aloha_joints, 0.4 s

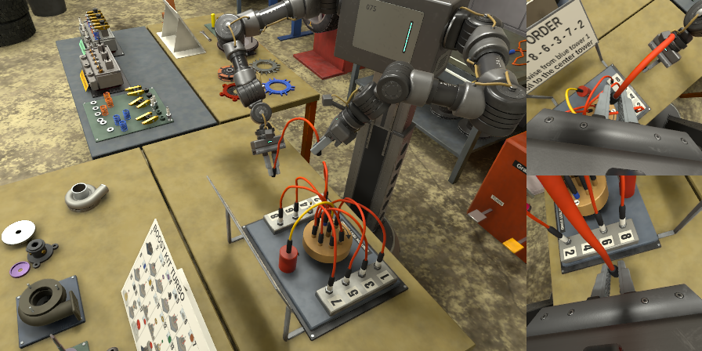R joints 75 36 -119 100 -14 -13 74, 525 -125 958, 29 56 -78, 90 -43 3, 15. L joints 87 30 -84 107 -60 -11 89, 569 58 1188, 30 -50 -81, -94 -32 -15, 15. Torso joints 930. Base. Camera 1336 498 1876, -57 -47 -68, -65 76 2
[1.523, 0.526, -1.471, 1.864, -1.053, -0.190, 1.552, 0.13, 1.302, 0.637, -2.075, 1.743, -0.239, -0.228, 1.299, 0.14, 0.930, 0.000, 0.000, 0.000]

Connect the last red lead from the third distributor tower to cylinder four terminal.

[1.385, 0.748, -1.453, 2.093, -0.965, -0.334, 1.614, 0.00, 1.261, 0.576, -2.025, 1.783, -0.238, -0.386, 1.397, 0.00, 0.930, 0.000, 0.000, 0.000]
